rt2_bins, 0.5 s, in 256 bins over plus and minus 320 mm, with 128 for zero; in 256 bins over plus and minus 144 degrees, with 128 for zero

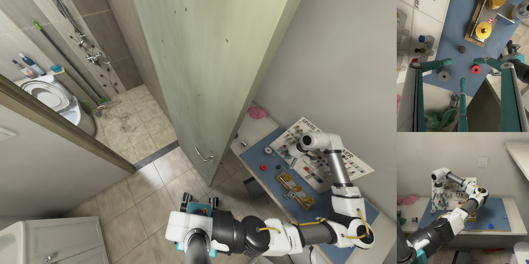R 450 -489 986, -1 1 -100, -57 83 1, 62, tips 0 -37 199, 33 18 199, -32 19 200. Base. Camera 92 -2 1831, 50 8 -86, 15 -99 -1

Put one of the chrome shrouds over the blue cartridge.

0 157 137 110 128 128 139 164 128 128 128 128 128 128 128 128 128 128 128 128
